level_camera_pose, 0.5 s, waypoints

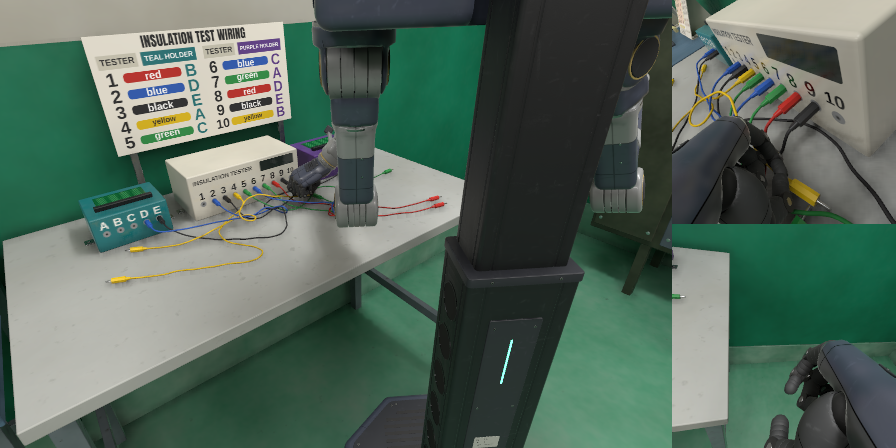R 553 378 1074, -40 91 -6, -14 0 99, 12, tips 17 28 106, 17 66 108, 6 43 74, -10 40 66, -21 39 59. L -115 522 1081, -15 96 23, 95 8 30, 0, tips 16 -46 105, 19 -55 107, 6 -44 64, -10 -41 57, -21 -41 52. Base. Camera 532, -2 50 87, 100 3 0
R638594519460591494486500599012t500500500i500500500m500500500r500500500l500500500 L471631520485596523595508530000t500500500i500500500m500500500r500500500l500500500 B500500500

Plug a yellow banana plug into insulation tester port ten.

Rm500500499 L472631521483596522589505545000t505480485i504519487m500500499r500498499
